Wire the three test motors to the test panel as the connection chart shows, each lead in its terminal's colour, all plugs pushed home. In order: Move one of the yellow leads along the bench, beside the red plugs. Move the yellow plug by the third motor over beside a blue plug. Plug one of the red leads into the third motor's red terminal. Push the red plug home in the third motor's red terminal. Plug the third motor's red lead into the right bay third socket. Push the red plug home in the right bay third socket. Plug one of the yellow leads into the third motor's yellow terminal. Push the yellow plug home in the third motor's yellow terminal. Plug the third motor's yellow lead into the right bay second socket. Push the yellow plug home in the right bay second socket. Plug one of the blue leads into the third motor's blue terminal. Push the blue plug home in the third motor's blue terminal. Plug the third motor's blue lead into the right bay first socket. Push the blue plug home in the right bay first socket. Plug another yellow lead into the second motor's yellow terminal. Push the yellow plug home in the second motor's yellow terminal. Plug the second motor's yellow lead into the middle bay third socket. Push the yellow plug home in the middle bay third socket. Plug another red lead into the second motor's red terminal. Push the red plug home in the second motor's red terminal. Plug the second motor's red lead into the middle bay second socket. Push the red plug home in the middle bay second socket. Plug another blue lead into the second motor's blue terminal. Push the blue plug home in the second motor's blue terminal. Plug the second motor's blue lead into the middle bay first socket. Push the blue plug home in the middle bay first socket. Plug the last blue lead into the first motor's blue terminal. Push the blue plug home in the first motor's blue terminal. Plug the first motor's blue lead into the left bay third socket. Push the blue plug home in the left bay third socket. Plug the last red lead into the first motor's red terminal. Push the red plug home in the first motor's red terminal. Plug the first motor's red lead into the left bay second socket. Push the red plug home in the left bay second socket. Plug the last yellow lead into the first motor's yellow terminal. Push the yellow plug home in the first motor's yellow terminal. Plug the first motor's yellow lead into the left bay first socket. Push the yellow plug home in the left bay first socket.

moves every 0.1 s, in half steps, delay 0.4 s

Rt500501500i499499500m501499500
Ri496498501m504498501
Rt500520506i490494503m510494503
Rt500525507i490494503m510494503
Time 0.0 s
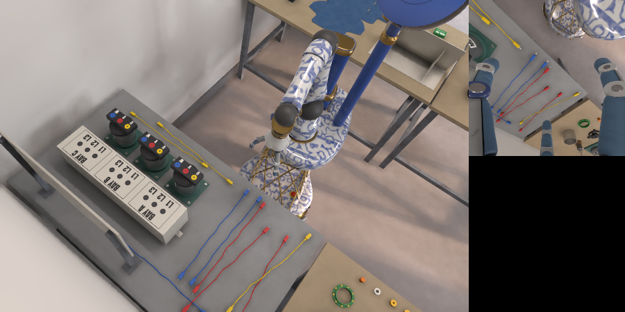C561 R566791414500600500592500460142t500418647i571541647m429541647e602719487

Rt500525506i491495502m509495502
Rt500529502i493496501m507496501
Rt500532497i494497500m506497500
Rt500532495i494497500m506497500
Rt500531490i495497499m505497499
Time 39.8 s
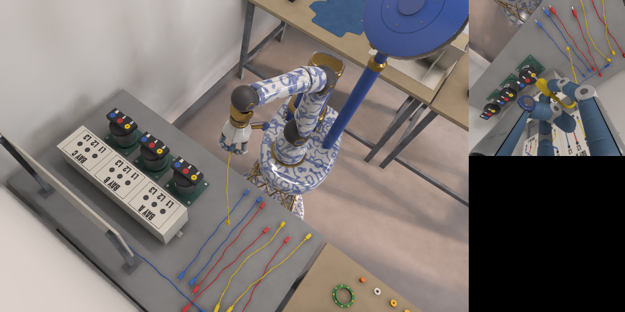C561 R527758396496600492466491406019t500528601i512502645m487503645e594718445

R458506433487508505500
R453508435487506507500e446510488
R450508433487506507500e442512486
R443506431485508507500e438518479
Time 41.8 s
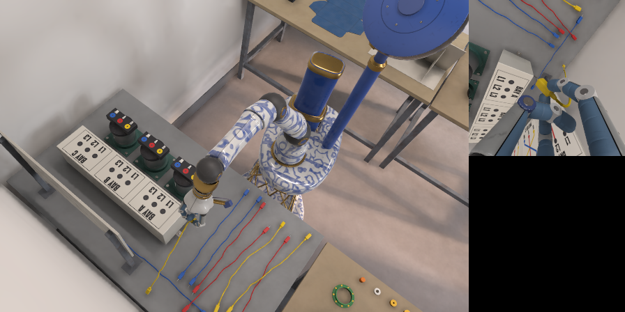C561 R498786347485597479446474420019t500528601i512502645m487503645e556731426

R535576554523500485500
R534576552523500485500
R534576552525500482500
R534574550525500482500
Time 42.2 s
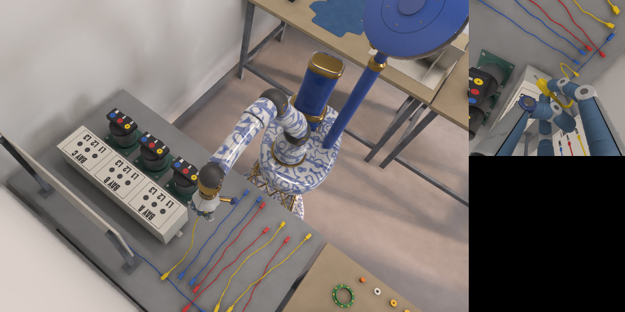C561 R505800357495600493445491417019t500528601i512502645m487503645e556730428

R533574548525500484500
R533574548525500484500
R531574546527500482500
R531572546527500482500
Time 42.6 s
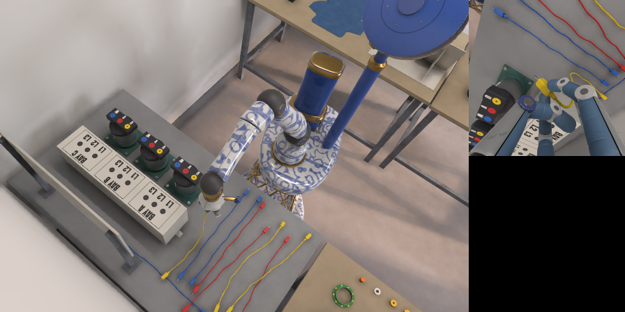C561 R513816369506599510445511417019t500528601i512502645m487503645e554732427

R530572544527500482500e460540478
R531572546527500484500
R529572547525500484500
R530568544523500485500
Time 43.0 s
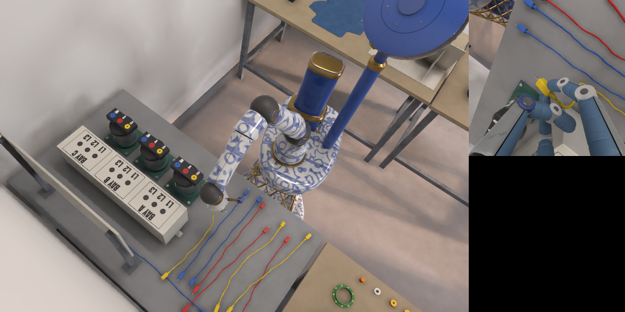C561 R521834381520593530448536422019t500528601i512502645m487503645e546738422

R530562544520500487500
R527552539514500491500
R525542537509500494500
R522536534505500497500
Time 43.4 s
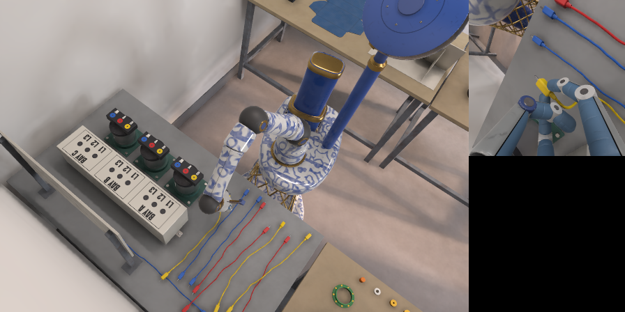C561 R528849391531583547454556431019t500528601i512502645m487503645e539747417

R519530531505500497500
R519528529
R518524525502500498500
R512514516
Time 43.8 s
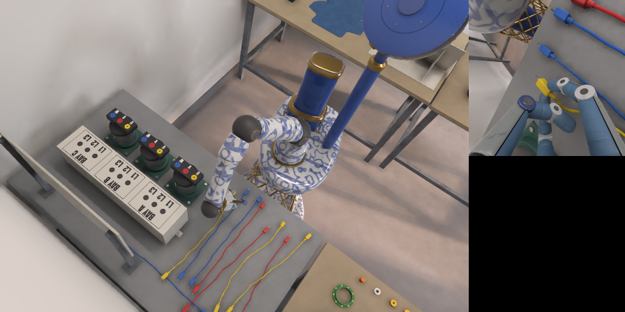C561 R533859399536576554457565437019t500528601i512502645m487503645e536752415

hold
hold
hold
Ri507504499m493504499
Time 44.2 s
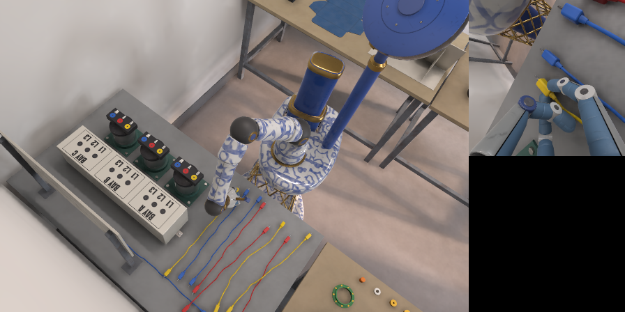C561 R537865405537574556459567439019t500528601i512502645m487503645e534754415

hold
Rt500500501i507504499m493504499
Ri508505500m492505500
Rt500500502i504505502m496504502
Ri501504502m499503502
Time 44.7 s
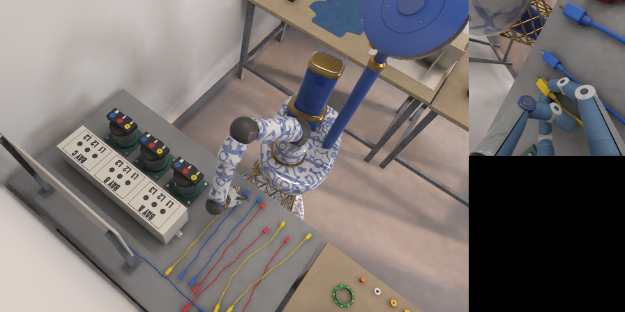C561 R538866406537574556459567438022t500528601i514504644m486505644e534754415

Rt500500501i499503502m502502502
Rm503501502
Ri497503502m504502502
Ri497504502m505503502
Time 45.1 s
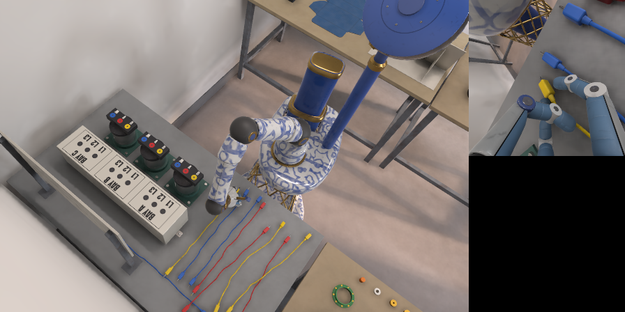C561 R538866406537574556459567438034t500528602i521508644m478509644e534754415

Ri496506502m504505502
Ri497507502m503506502
Ri498508501m500507501
Ri500509500m497508499
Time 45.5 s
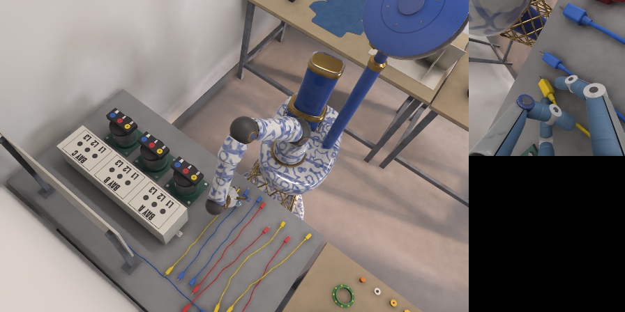C561 R537865405537574556459567438032t500528603i520510646m481510647e534754415

R500500500
R495480495e502492508
R492456490i503499500m497498501e511480512
R497430488502498500500i503494499e524464515
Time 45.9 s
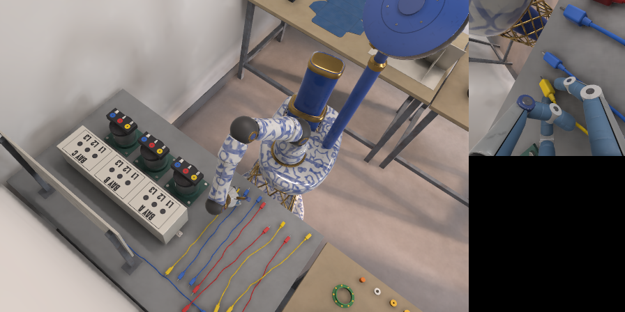C561 R538865406537574556459567438031t500528603i518511647m482511647e534753415

R508416490502496500500i502494499m500495500e535454517
R520408496502494500500i500498500
R529402502502492500500
R533398503500488500500
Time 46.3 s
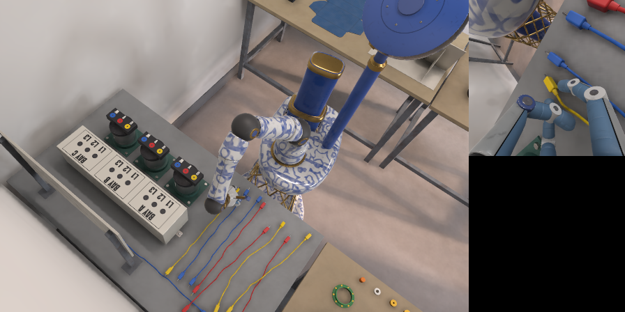C561 R537859404537574556459567438036t500528603i519515647m479514647e535751417

R531396503500488500500
R523396503500486500500
R513394503500482500500
R501392504498478500500
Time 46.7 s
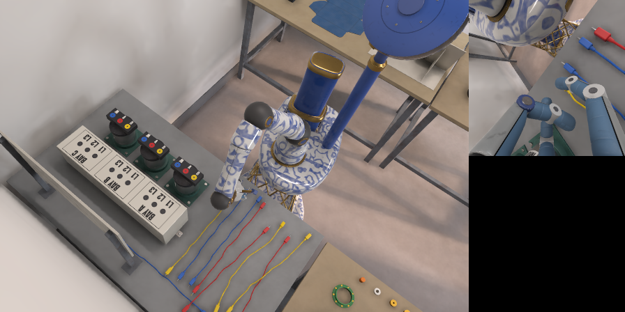C561 R542836403533575558463567435033t500528603i520511647m480511647e549736422

R489394505496476501500
R476396503494474501500
R470398503494472501500
R466400502494472501500
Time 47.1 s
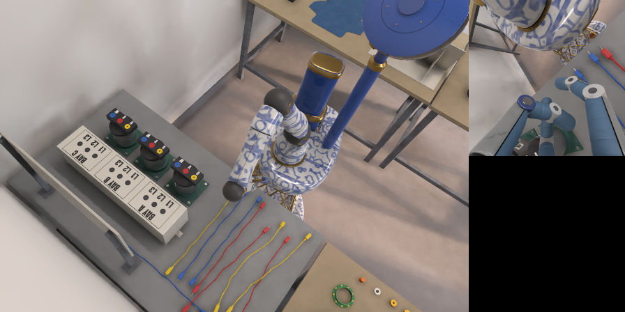C561 R545817404525576560469565431033t500528603i520511647m480511647e560728427

R466408502494472501500
R470426503496476501500
R478446503498482500500
R488470503
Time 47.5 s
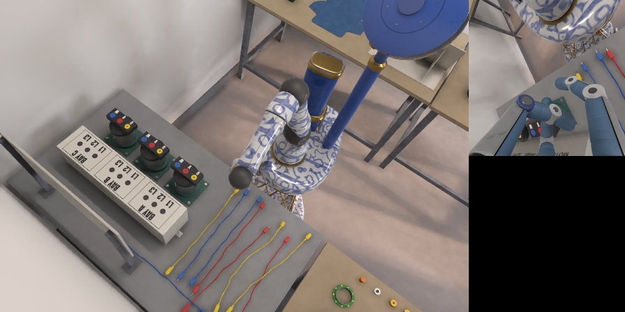C561 R540795404513580559483560422033t500528603i520511647m480511647e572722433

hold
hold
R500500500500500500500
hold
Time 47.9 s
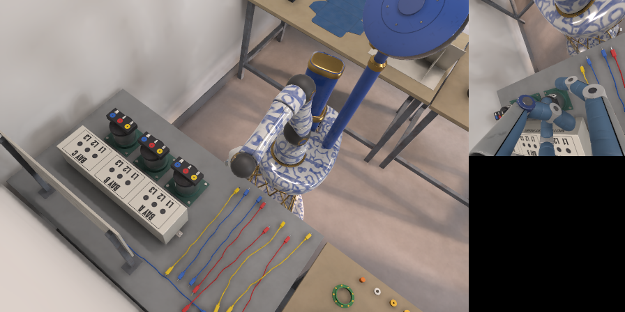C561 R534781405504582557494557418033t500528603i520511647m480511647e577721436

B499497500
B498491500
R498500500 B497483500
B495476500
B493471500
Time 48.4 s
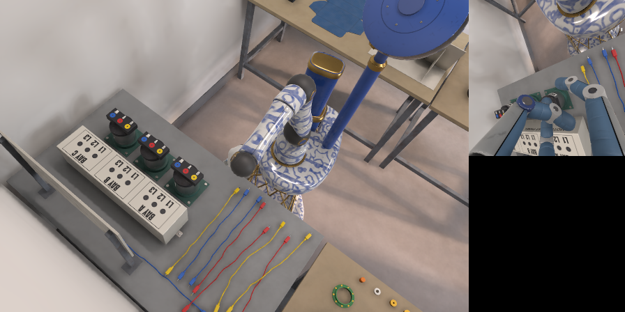C561 R534781405504582557495557418033t500528603i520511647m480511647e577721436

B492466499
B491460499
B490455500
B490452500
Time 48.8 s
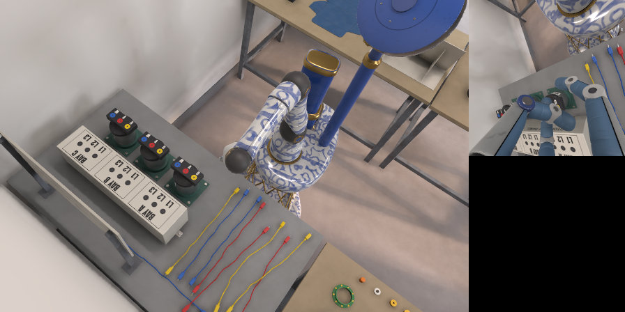C561 R528781408504582557494557418033t500528603i520511647m480511647e571721440

B489450499
B489449499
B488448500
B488449500
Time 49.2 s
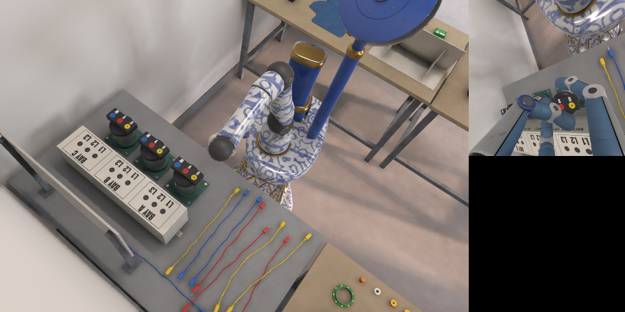C561 R513781420504582557494557418033t500528603i520511647m480511647e554721453

B489451499
B490453499
B490456500
B491460500
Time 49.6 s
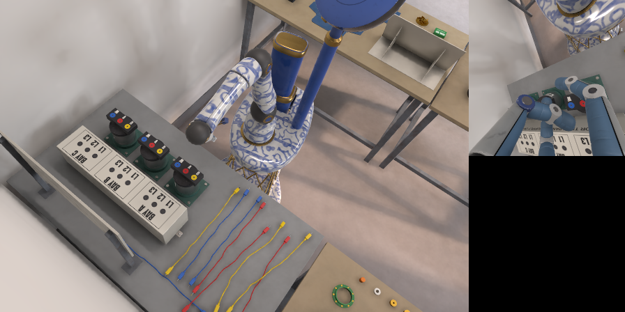C561 R497781432504582557494557418033t500528603i520511647m480511647e540721463

B493466500
B494472500
B495478499
B496484499
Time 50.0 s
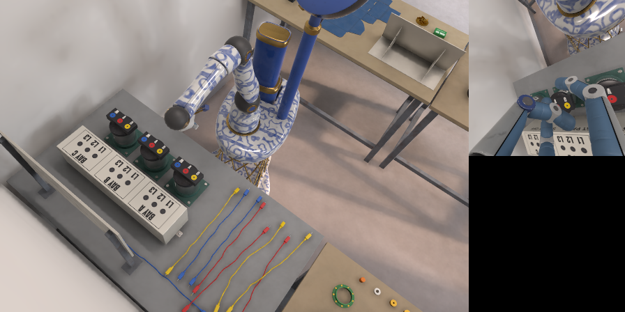C561 R479781446504582557494557418033t500528603i520511647m480511647e521721478

B498491500
hold
hold
hold
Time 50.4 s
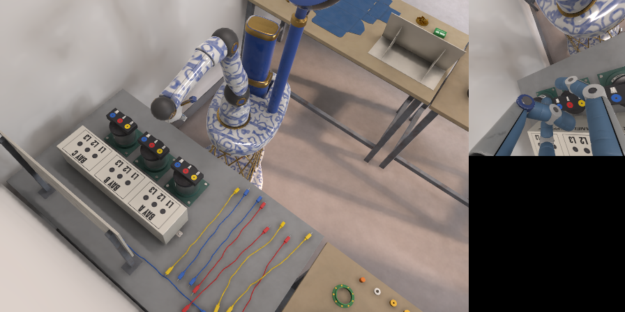C561 R470781452504582557494557418033t500528603i520511647m480511647e512721484

hold
hold
hold
hold
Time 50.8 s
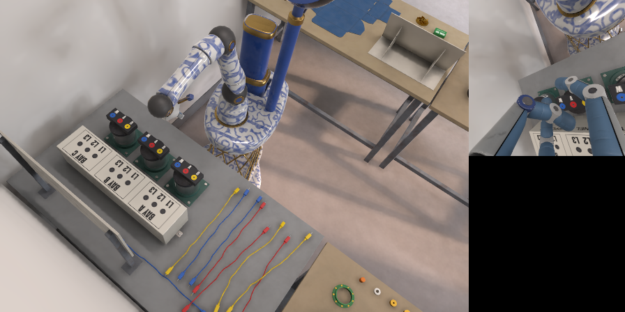C561 R469781453504582557494557418033t500528603i520511647m480511647e512721484

hold
R519514483500504500500
R538530467500508500500
R557542450502510500500
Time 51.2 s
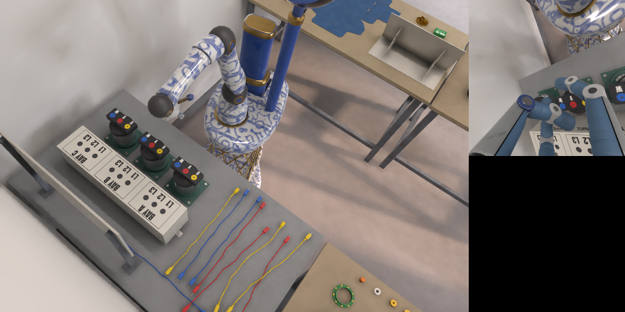C561 R469781453504582557494557418033t500528603i520511647m480511647e512721484

R566550440502512500500
R571556435502514500500
R573556434500516498500
R574556436500516498500
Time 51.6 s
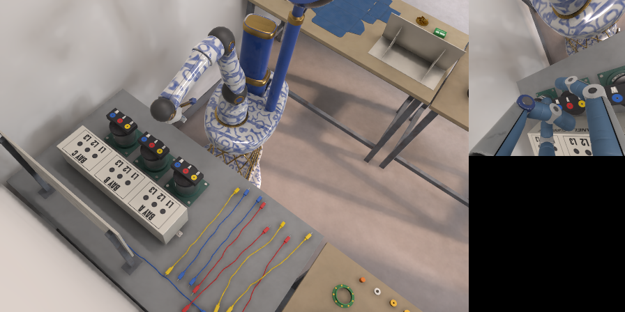C561 R472784450505582557492558419033t500528603i520511647m480511647e511721483

R574556436500516498500
R573556434500516498500
R573554434500516498500
R573554434500514498500
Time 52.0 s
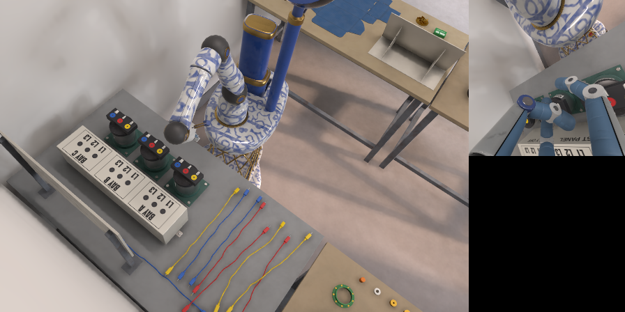C561 R487795437511580558484559421033t500528603i520511647m480511647e506724475

R575554434500514498500e486538439
R575554434500516498500e490542439
R574556436500516498500e496544437
R576556436500516498500
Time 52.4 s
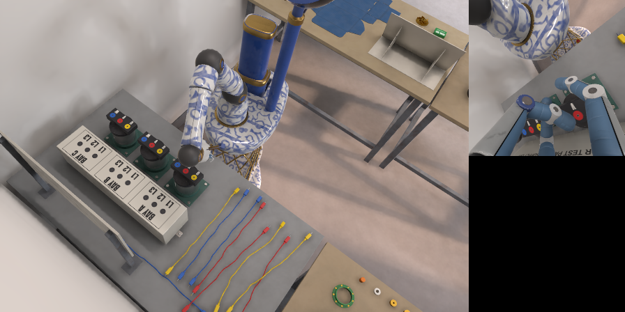C561 R503807423517579558476561424033t500528603i520511647m480511647e502730463

R576556438500516498500
R576558438500516498500
R577558440500516498500
R577558440498516498500
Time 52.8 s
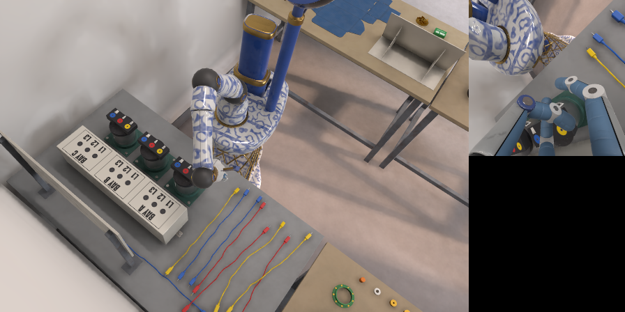C561 R519818410524578557469562428033t500528603i520511647m480511647e500739449

R577558442498516498500
R576560444500516498500
R572562447500514498500
R563568461498512498500
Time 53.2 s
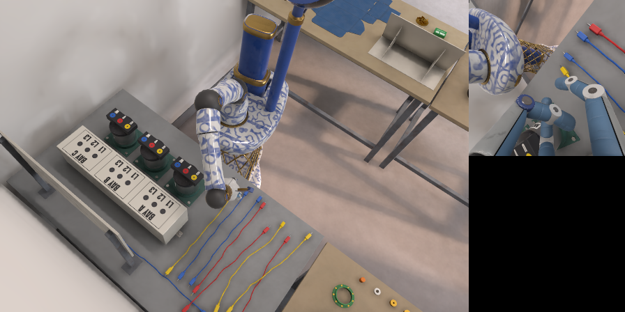C561 R538832395531577556461564433033t500528603i520511647m480511647e505753433

R551572478498510500500
R532566497e504536483
R518554508
R506530509
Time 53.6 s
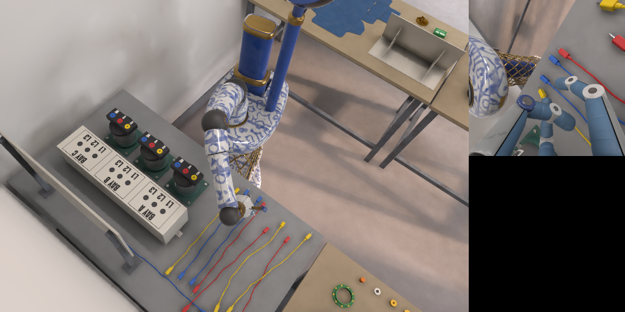C561 R553844384537576553456565438033t500528602i520511647m480511647e512766423

R501508504498500498500
hold
hold
R515508511
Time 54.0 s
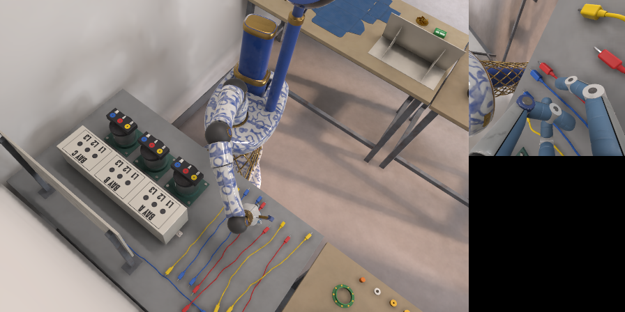C561 R560856383538576552453565440033t500528603i520511647m480511647e513771420

R530516522
R534522525
R530524524
R521526520
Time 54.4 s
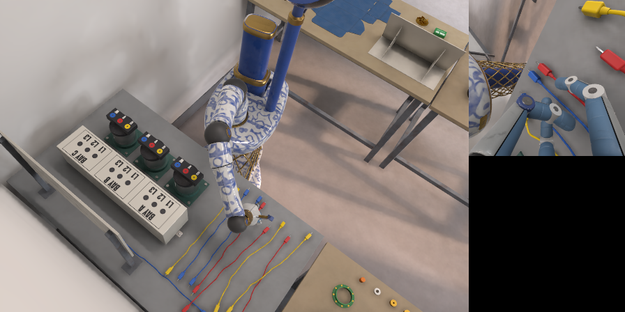C561 R560857384539576551454564439033t500528603i520511647m480511647e513771420

R514522515
R506514507
hold
Ri500501500
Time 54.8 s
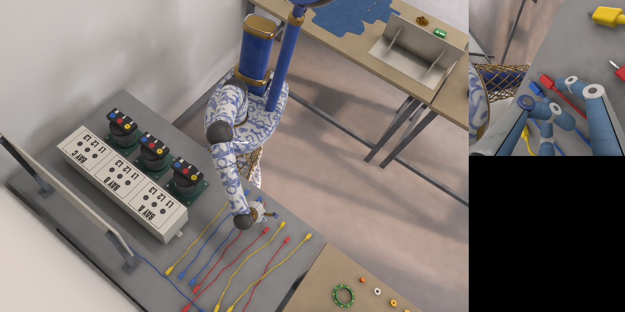C561 R567862389539576551454564439033t500528603i520511647m480511647e515771420

Ri500502500m501502500
Ri491497500m508497501
Ri488495497m511495498
Ri490495498m509495498
